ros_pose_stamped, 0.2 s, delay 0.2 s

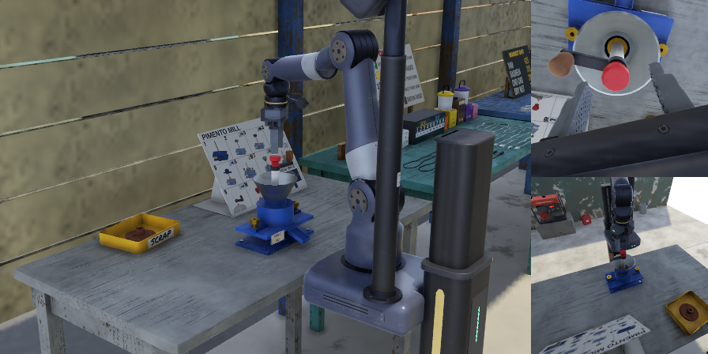R 467 -112 296, 0 -1 -100, -46 89 -1, 62. Base. Camera -799 1441 817, 62 -73 -29, -77 -64 -1
pose: {position: {x: 0.4671, y: -0.1120, z: 0.2959}, orientation: {x: 0.239, y: -0.971, z: 0.003, w: 0.003}}
gripper: {position: 0.0624}
base: {forward: 0.0000, left: 0.0000, turn_left: 0.000}

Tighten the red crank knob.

pose: {position: {x: 0.4081, y: -0.0961, z: 0.3365}, orientation: {x: 0.240, y: -0.971, z: 0.002, w: 0.004}}
gripper: {position: 0.0899}
base: {forward: 0.0000, left: -0.0001, turn_left: 0.000}
